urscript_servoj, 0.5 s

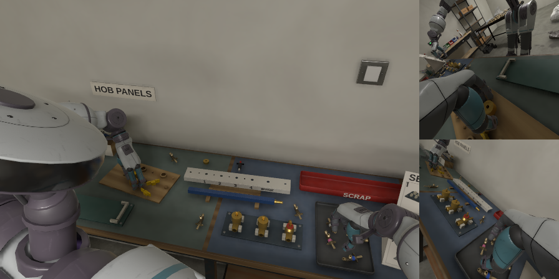R joints 111 66 -118 100 113 -26 -30, 689 -323 98, 3 12 -99, 70 70 11, 28, tips 21 24 153, 22 91 155, 9 54 93. L joints 84 70 -90 86 122 -72 -102, 573 456 29, 1 0 -100, 27 96 0, 44, tips 22 -25 153, 34 -90 155, 9 -90 154. Torso joints 524. Base. Camera -62 -386 954, 66 47 -59, 56 -83 -3
servoj([1.9343, 1.1574, -2.0632, 1.7373, 1.9796, -0.4565, -0.5225]) # right
rq_move(195) # right
set_thumb([0.021, 0.024, 0.153]) # right
set_index([0.022, 0.091, 0.155]) # right
set_middle([0.009, 0.054, 0.093]) # right
servoj([1.4695, 1.2243, -1.5629, 1.5072, 2.1352, -1.2636, -1.7762]) # left
rq_move(161) # left
set_thumb([0.022, -0.025, 0.153]) # left
set_index([0.034, -0.090, 0.155]) # left
set_middle([0.009, -0.090, 0.154]) # left
set_torso([0.524])
set_base([0.000, 0.000, 0.0000])

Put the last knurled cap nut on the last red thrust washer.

rq_move(196) # right
set_thumb([0.021, 0.025, 0.153]) # right
set_middle([0.009, 0.055, 0.093]) # right
servoj([1.4697, 1.2244, -1.5631, 1.5076, 2.1341, -1.2628, -1.7762]) # left
rq_move(196) # left
set_thumb([0.022, -0.032, 0.153]) # left
set_index([0.034, -0.079, 0.154]) # left
set_middle([0.009, -0.080, 0.154]) # left
set_base([0.000, 0.000, 0.0001])
